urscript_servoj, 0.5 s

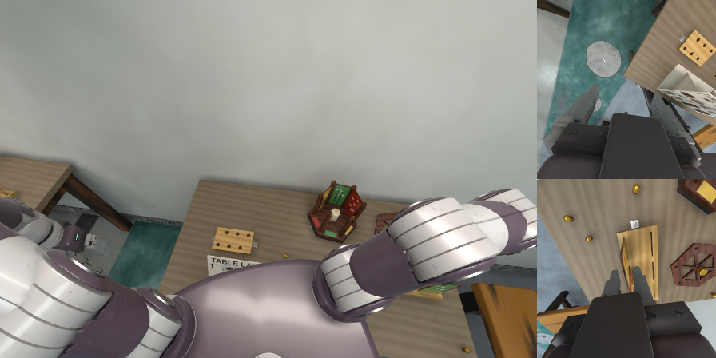R joints 85 25 68 83 0 3 -155, 84 -467 182, 0 -1 -100, 94 -34 0, 26. L joints 46 16 15 119 0 31 -46, 279 420 406, -1 -1 -100, 0 -100 1, 94. Torso joints 951. Base. Camera 10 -14 1015, 55 -12 -83, -21 -98 0
servoj([1.4854, 0.4418, 1.1894, 1.4444, 0.0017, 0.0558, -2.7068]) # right
rq_move(184) # right
servoj([0.8108, 0.2735, 0.2593, 2.0796, -0.0031, 0.5383, -0.8090]) # left
rq_move(0) # left
set_torso([0.951])
set_base([0.000, 0.000, 0.0000])

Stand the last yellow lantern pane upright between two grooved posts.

servoj([1.4809, 0.5028, 1.3277, 1.2338, 0.0039, 0.0677, -2.7129]) # right
servoj([0.8110, 0.2914, 0.2273, 2.0984, -0.0033, 0.5338, -0.8089]) # left
set_base([0.000, 0.000, 0.0001])
